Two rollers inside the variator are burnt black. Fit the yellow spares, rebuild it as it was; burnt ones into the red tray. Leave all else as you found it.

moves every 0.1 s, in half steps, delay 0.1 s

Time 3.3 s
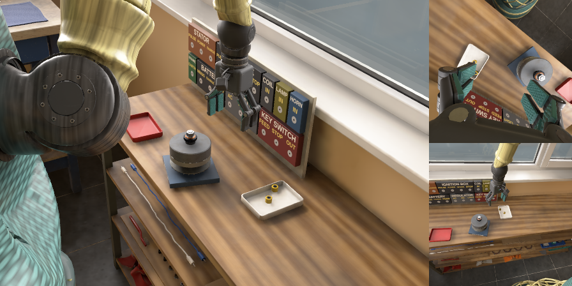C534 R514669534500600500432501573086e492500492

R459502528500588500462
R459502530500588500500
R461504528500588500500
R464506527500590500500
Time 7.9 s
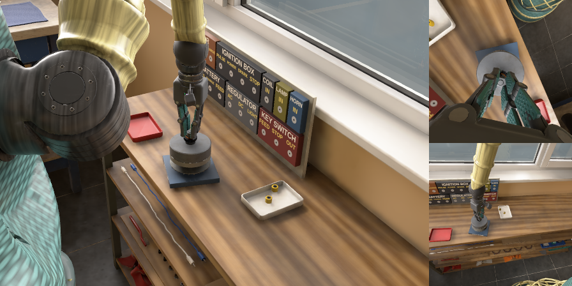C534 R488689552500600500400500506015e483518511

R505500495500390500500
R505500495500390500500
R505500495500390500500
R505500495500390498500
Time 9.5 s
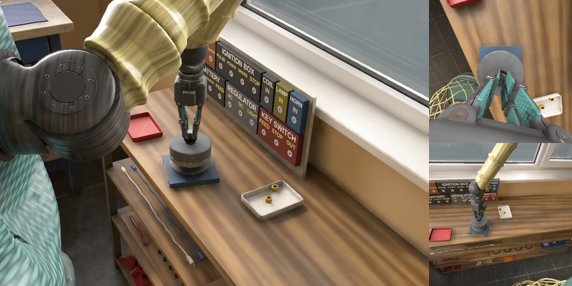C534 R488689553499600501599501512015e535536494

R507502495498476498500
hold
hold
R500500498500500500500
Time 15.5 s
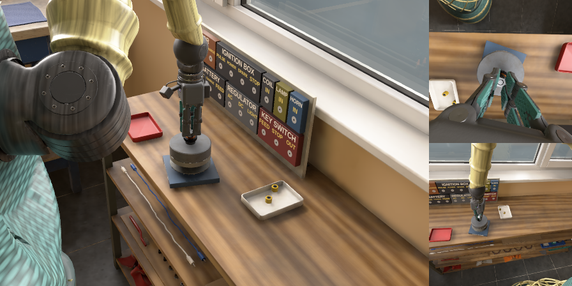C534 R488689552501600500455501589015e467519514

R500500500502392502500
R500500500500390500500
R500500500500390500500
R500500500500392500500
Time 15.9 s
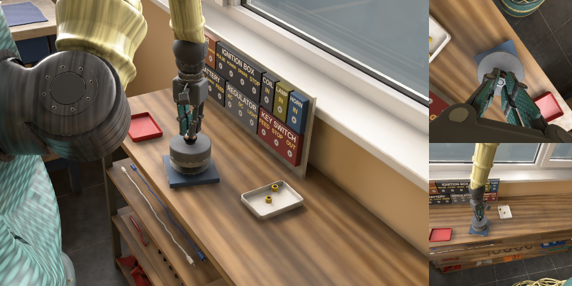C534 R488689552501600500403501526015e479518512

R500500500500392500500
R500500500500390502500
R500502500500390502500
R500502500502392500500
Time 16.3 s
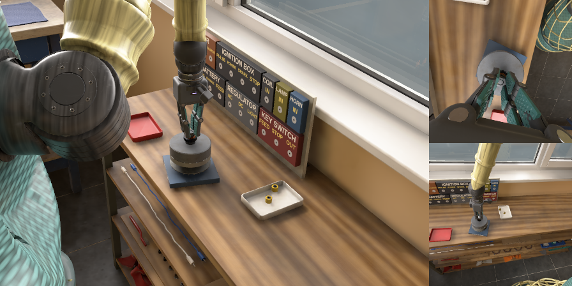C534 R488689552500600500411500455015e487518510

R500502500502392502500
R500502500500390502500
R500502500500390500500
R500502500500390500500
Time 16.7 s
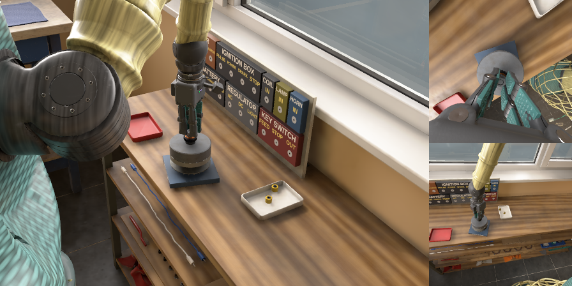C534 R488689552501600500484500401015e503521506

R500502500500392502500
R500502500500392502500
R500502500500390502500
R500502500500390502500
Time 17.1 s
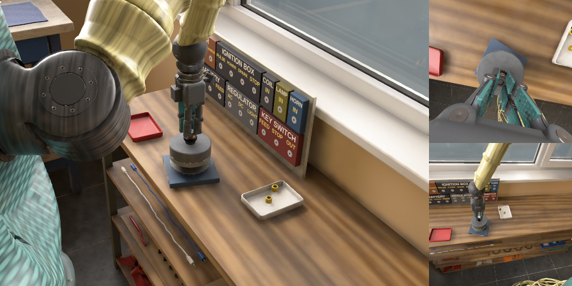C534 R488689553501600500563500422015e519526501

R500502500500390502500
R500502500500392502500
R500502500500392502500
R500502500500398502500
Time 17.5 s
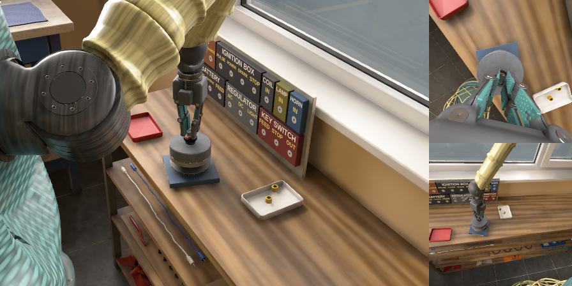C534 R488689553500600500600500494015e532534496

R500502500500436502500
hold
R500502500500498500500
hold
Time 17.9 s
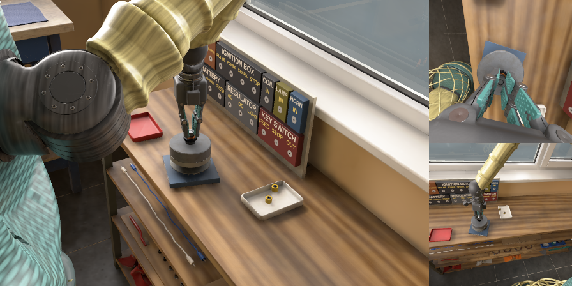C534 R488688553500600500597500523015e536536494

hold
R500502500500506500514
R500502500500516500500
R498502500500552500500e482488508
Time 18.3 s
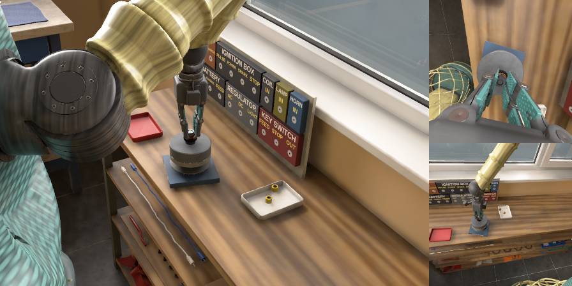C534 R488689553500600500598500518030e535536494

R498498500500590500500
R498498498500606500500
R496498499500608500500
R498500500498610500500e440468524
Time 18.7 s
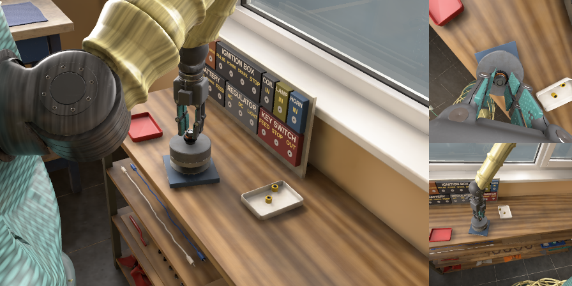C534 R488689552500600500585501447029e525530498

R500498500498610500500
R500498500500608498500
R498498500500608498500
R496498499500610500500
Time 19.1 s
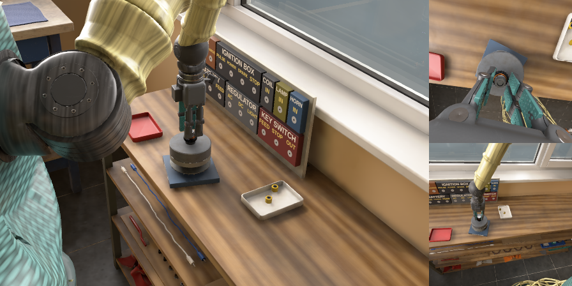C534 R488689553500600500518500402029e510523503

R500500498500610500500
R502500498498608500500
R500500500498608500500
R498498500500608500500
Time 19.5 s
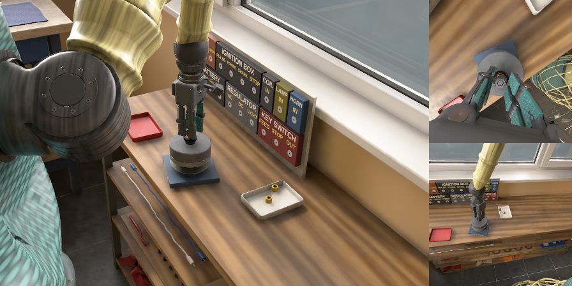C534 R488689552500600500448500415029e499520507

R498498500500608500500
R498498500500608500500
R500500500498608500500
R500500500498608500500
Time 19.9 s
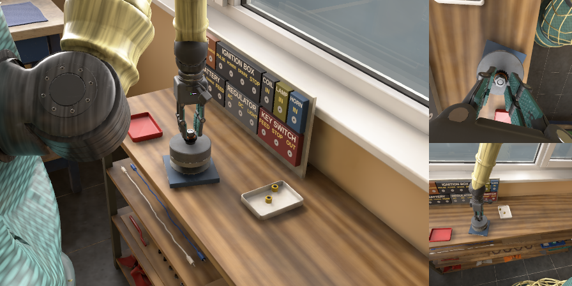C534 R488689552500600500400500492029e484518510

R498500500500608500500
R498500498500608500500
R498498500500606500500
R500498500498606500500
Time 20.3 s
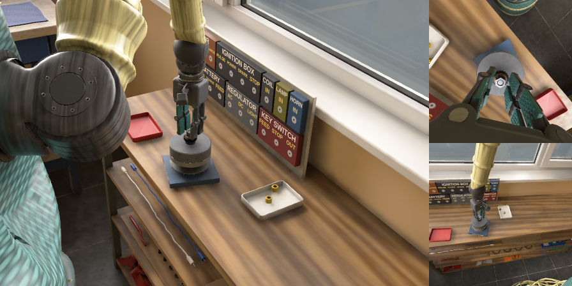C534 R488689552500600500420500560029e477518512

R500500500498608500500
R500500500500608500500
R498500500500608500500
R500500500500608500500
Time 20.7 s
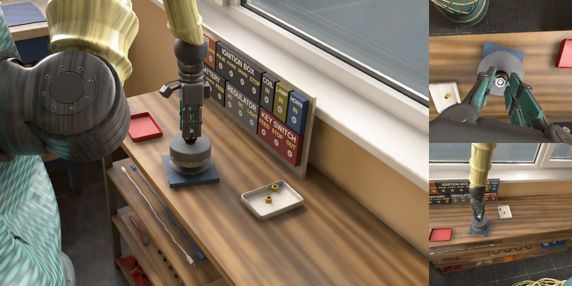C534 R488689552500600500500500600029e461520515

R500498500500608500500
R498498500500608500500
R498500500498608500500
R500500500498608502500
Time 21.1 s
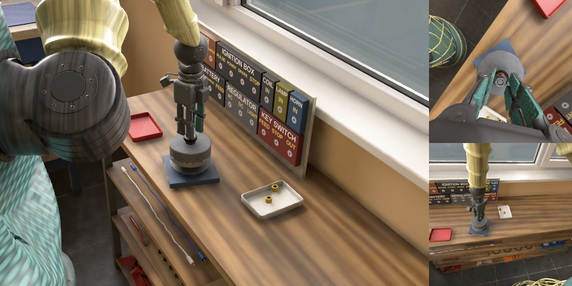C534 R488689552500600500567500574029e450522517

R500500502500602500471
R502500500500566500500
R500500498500518500500
R500498500500460500500
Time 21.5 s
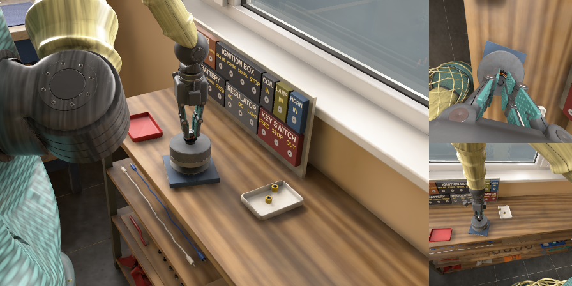C534 R488689552500600500597500524016e437528519

R500498500500412498500
R500498500502392498500
R500498500502388500500
R500498500502390502500
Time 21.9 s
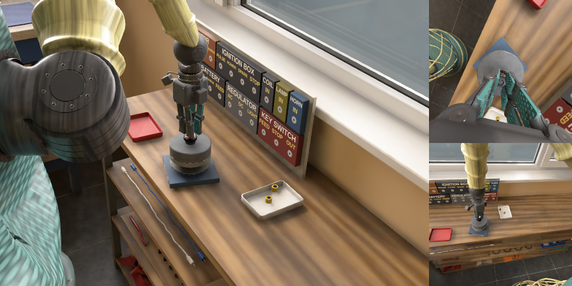C534 R488689552501600500564500577015e446524518

R500498500502390502500
R500498500502390500500
R498498500500390500500
R498498500500390500500
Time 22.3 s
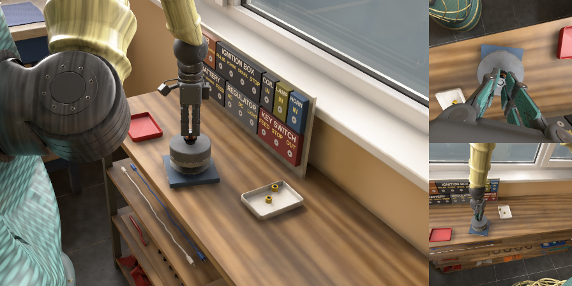C534 R488689552501600500474501597015e464519515

R500498498502392502500
R500498500502392502500
R500498500500390500500
R498498500500390500500
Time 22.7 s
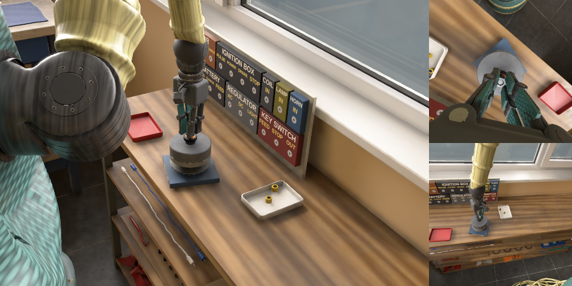C534 R488689552500600500411500546015e476518512

R498498500502390500500
R500500500502392500500
R500500500500392500500
R500500500500390500500
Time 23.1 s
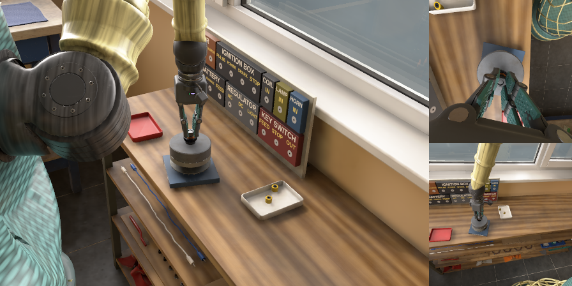C534 R488689552500600500403500475015e484518510

R500500500500390502500
R500500500500392502500
R500500500502392502500
R500500500500390502500
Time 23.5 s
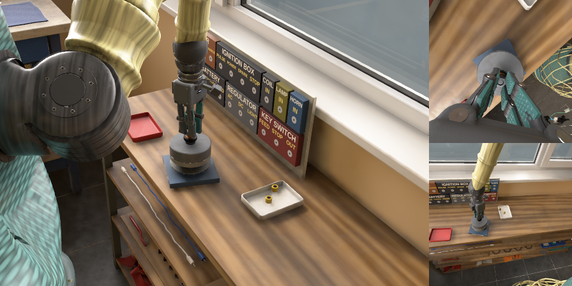C534 R488689552501600500454500411015e496519507

R500500500500390500500
R500500500502392502500
R500500500500392502500
R500500500500390502500
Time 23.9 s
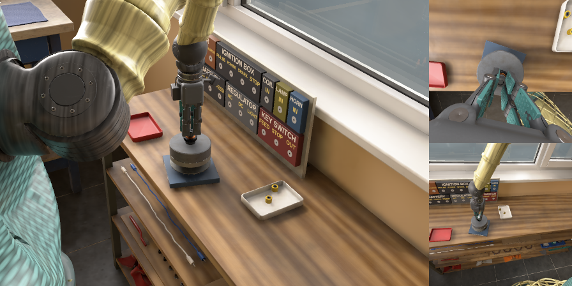C534 R488689552501600500545499411015e515525502

R500500500500390502500
R498500500500390502500
R498500500500390502500
R498500500500392502500
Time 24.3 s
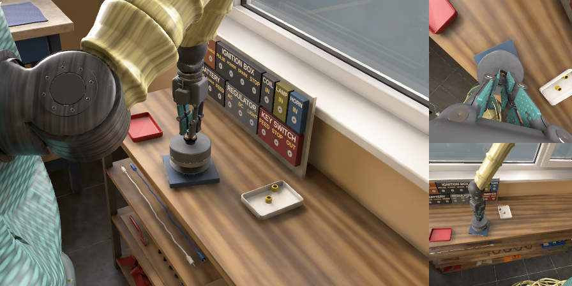C534 R488688553501600500597499474015e529532496

R498500500500400502500
R500500500500436502500
hold
hold
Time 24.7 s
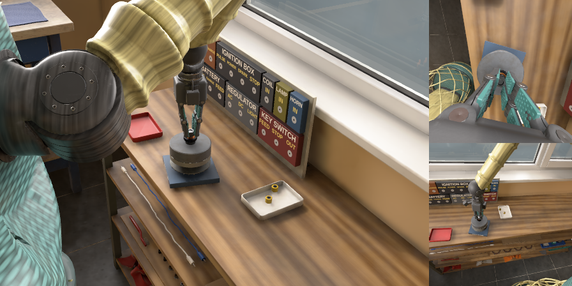C534 R488688553500600500597500522015e535537494

hold
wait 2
R498500500500504500514
R498500500500514500500e502502500
R500500500500550500500
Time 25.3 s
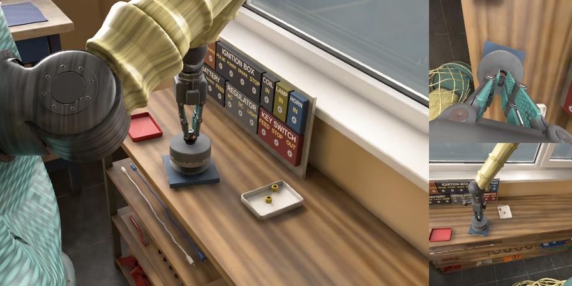C534 R488688553500600500598500520022e535536494

R500500500500590500500
R498498500500608500500
R496498499500608500500
R498498498500608498500e440466522
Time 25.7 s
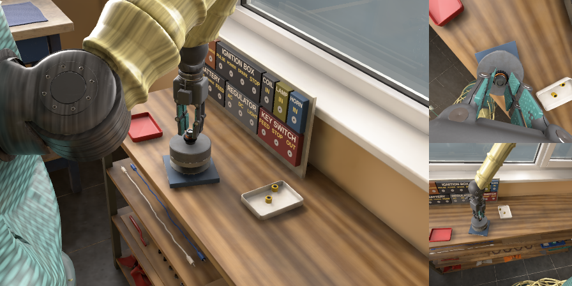C534 R488689553500600500590500456029e529532497

R500498498500610498500
R500500500500610500500
R500498500500608500500
R498498500498608500500
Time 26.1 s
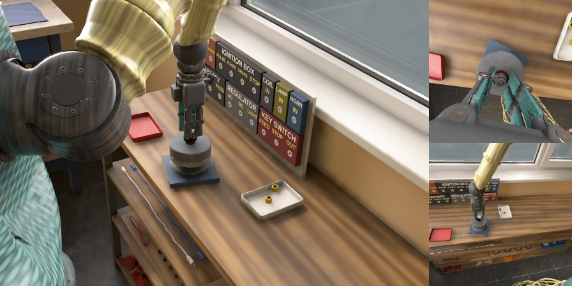C534 R488689552500600500518500402029e512523503

R498498500498608500500
R500500500500608500500
R500500500500608498500
R498500498500608500500
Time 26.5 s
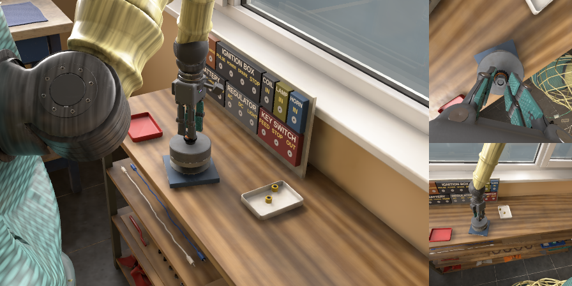C534 R488689552500600500448500415029e501520506

R498498500500608500500
R500498500498610500500
R500500500498608500500
R498500500500608500500
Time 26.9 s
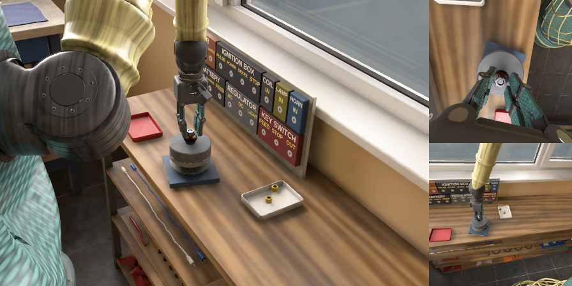C534 R488688552500600500402500481029e488518509

R498498498500608500500
R500498498500608500500
R500500500498608500500
R500500502498608500500
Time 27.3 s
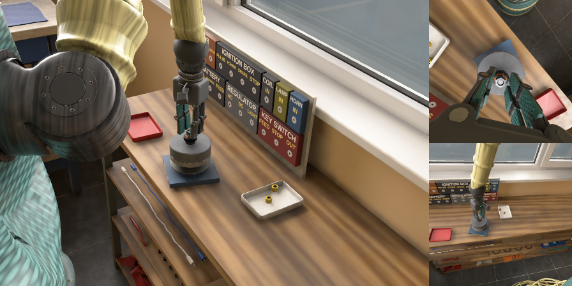C534 R488689552500600500427500568029e474518513

R498498502500608500500
R498498500500608500500
R498500498500608500500
R500500500500608500500
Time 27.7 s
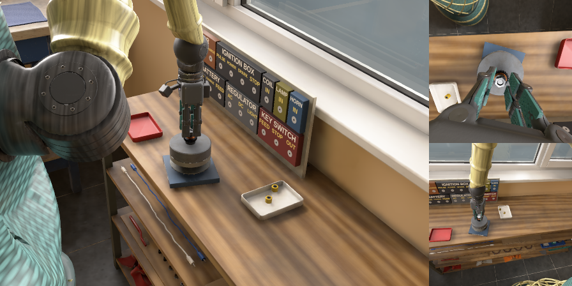C534 R488688552500600500501500600029e462519515

R500500500500608500500
R500500500500608500500
R500498500500608500500
R500498500498608502500
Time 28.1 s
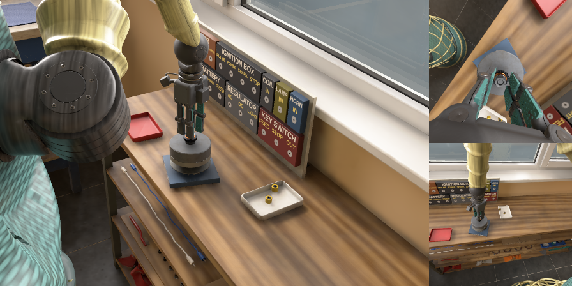C534 R488688552500600500574500567029e447523517

R500500500498600502471
R500500500500564500500
R500500500500518498500
R500500500500460498500
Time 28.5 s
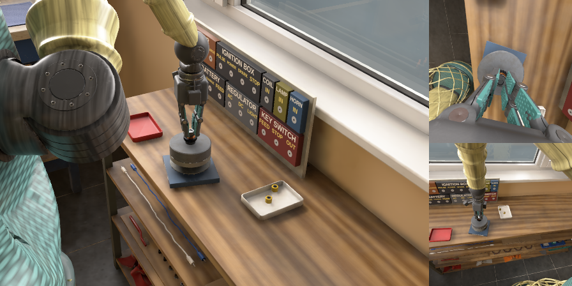C534 R488689552500600500597500524016e438527519

R500498500500414500500
R500498500502394500500
R500498500502390500500
R500498500502390500500
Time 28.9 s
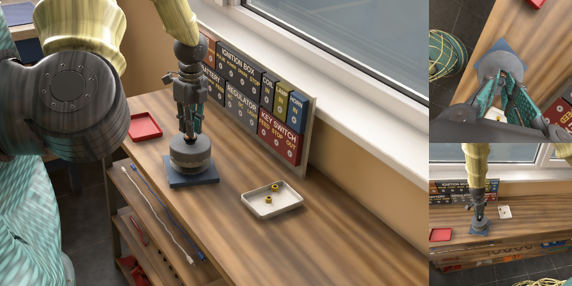C534 R488688552500600500556500583015e451522517

R500498500502390500500
R500498500500392500500
R498498500500392500500
R498498500502392500500
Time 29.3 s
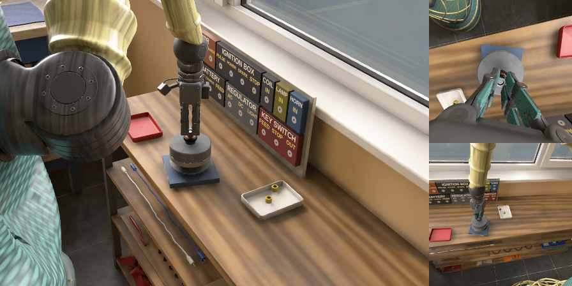C534 R488688552501600500486500599015e462519515

R500498498500392502500
R500498500500392502500
R500498500500392500500
R500498500502392500500
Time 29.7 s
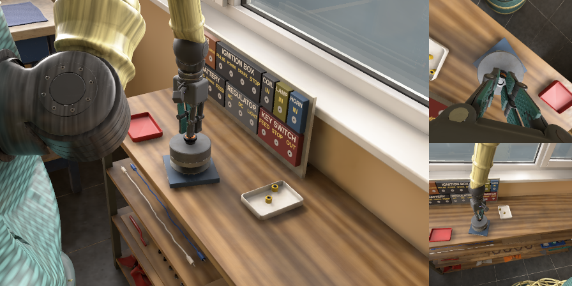C534 R488688552501600500412501548015e476517512

R500498500502392502500
R500498500500392500500
R500498500500392500500
R500498500500392500500
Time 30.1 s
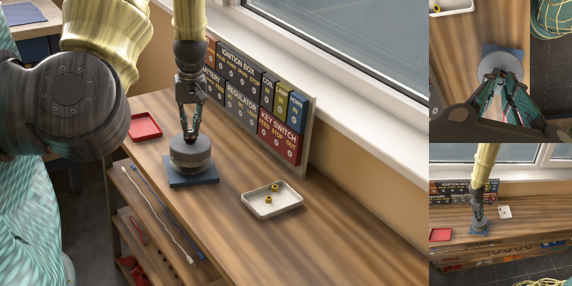C534 R488688552501600500405500468015e488518509

R500498500500392502500
R500498500500392502500
R500498500502392500500
R500496500502392500500
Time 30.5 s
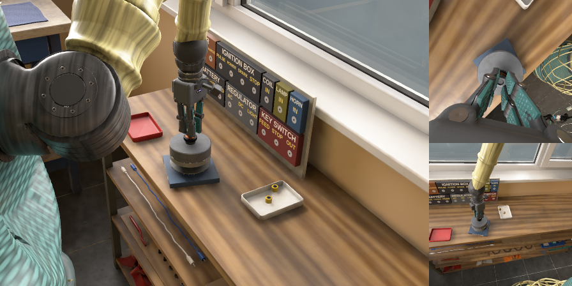C534 R488688552501600500460500408015e500520506

R500496500500392502500
R500496500500392502500
R500496500500392502500
R500496500500392502500
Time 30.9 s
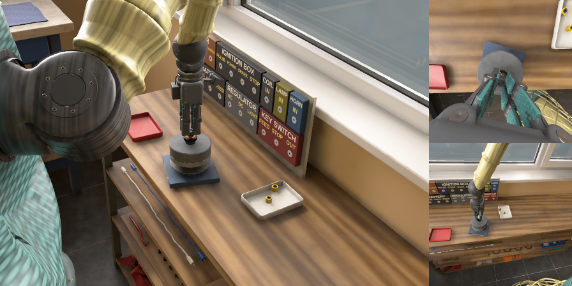C534 R488688553500600499540499409015e515525501

R498496500502392502500
R498496500502392502500
R498496500500392502500
R498496500500392502500
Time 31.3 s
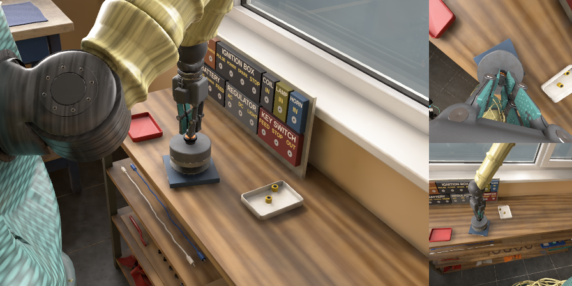C534 R488688553501600500591499458015e526530497

R498496500500392502500
R498496500500394502500
R498496500500400502500e543532481
R498496500500436502500
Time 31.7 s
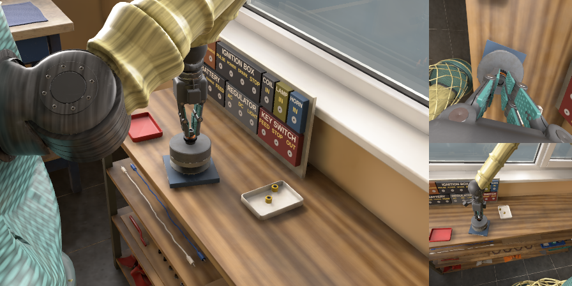C534 R488687553501600500589500546015e539539492

R500500500502478500500
R498502500500496500500
hold
hold
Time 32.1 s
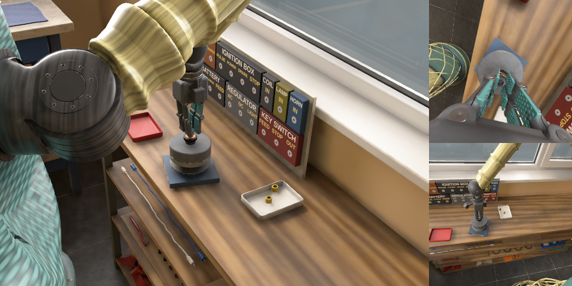C534 R488688553500600500584500555015e540540492

hold
R501476496500502500500
R504454489500504500500
R517452467500510500500
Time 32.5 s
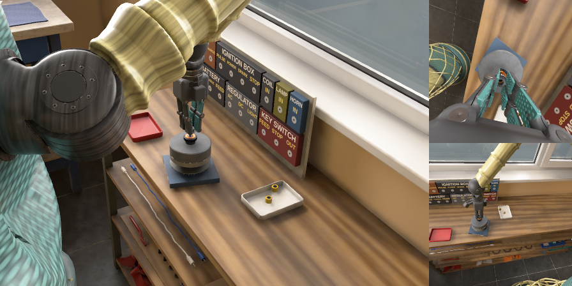C534 R488683552500600500585500553015e542537488

R533466442500514500500e538474439
R545484426500518500500e543482432
R548504420498520500500e540490437
R545520426498520500500e533498450
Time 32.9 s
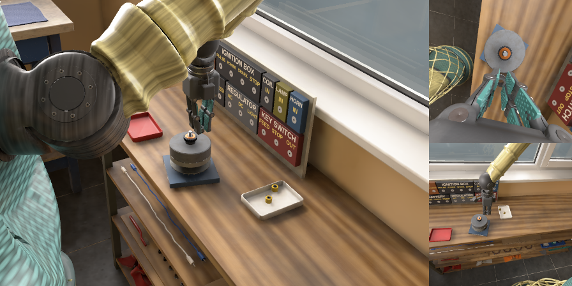C534 R498679537499600500591500542015e550533474

R539528433498520498500e526502465
R533540440498520498500
R529552449500520500500
R528566457500522500500e510530508
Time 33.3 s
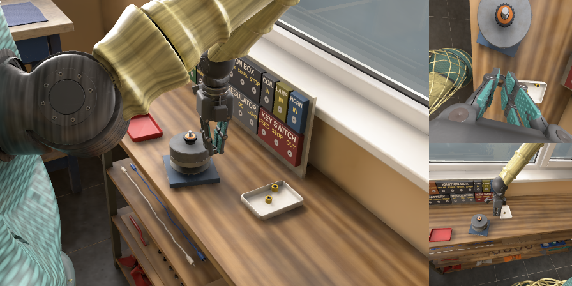C534 R506688524500600500596500528015e555535469

R522576464500522498500e510542521
R518590473500522498500e507556532
R512598480500520500500e506570540
R507594487500518500500e506572538
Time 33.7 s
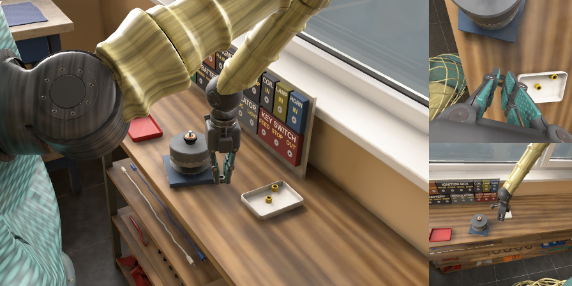C534 R510707518500600499599500511015e557547476

R503578495502514500500e503566531
R500552498e504546517
R498528498502502500500e502526509
R500510500e502512502
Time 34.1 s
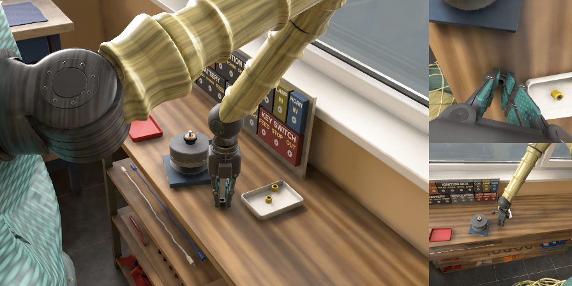C534 R510720517500600500600500505015e557556480

R500504500e500506502
Re500504502
hold
R500504500500500500514
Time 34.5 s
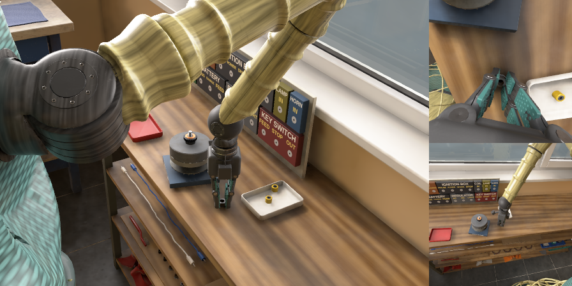C534 R510720517500600500600500505015e558557480

hold
R500502502
R500496502
R498490500
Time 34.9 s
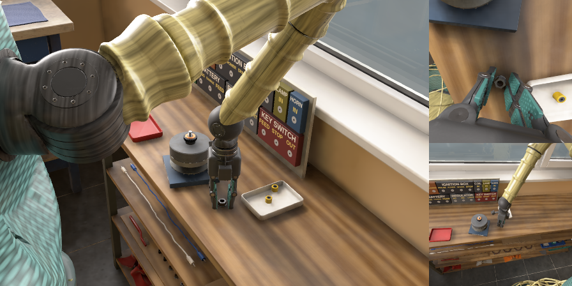C534 R510720517499600500600501505029e557557481

R498468498e501478486
R498444500e502458474
R495420505e499440465
R490404508e496430460
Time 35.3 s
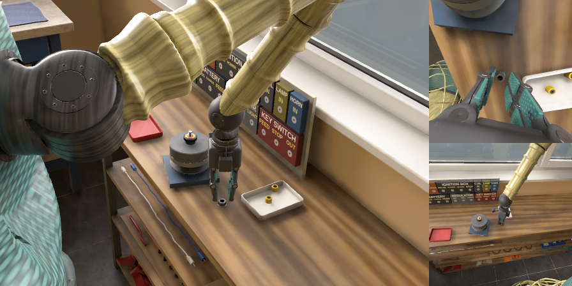C534 R510709517500600501600500505029e558549475

R486404517e493434464
R483414523498500500519e489446473
R479426532e487458485
R473436541e484468499
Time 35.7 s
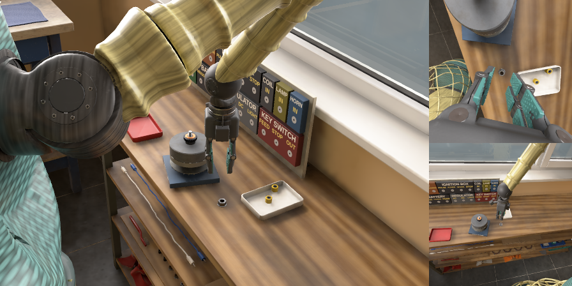C534 R508692521500600501600500505045e557538469

R469448549e479476514
R466462554e474486527
R459476565e469496540
R456486572e464504552
